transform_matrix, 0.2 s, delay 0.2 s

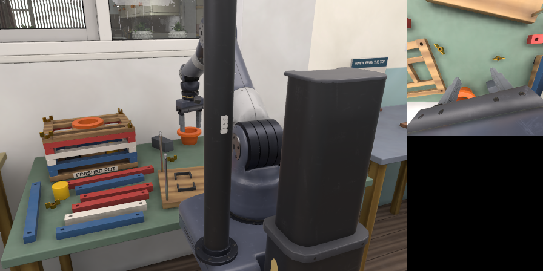R 632 -18 135, 1 0 -100, -31 95 0, 71. Base. Camera -545 362 549, 88 -33 -34, -35 -94 0
matrix: -0.951 -0.309 0.013 0.632 -0.309 0.951 0.001 -0.018 -0.013 -0.003 -1.000 0.135; gripper: 0.071
base: 0.000 0.000 0.000

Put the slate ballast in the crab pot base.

matrix: -0.922 -0.385 0.029 0.724 -0.385 0.923 0.001 0.047 -0.028 -0.010 -1.000 0.104; gripper: 0.065
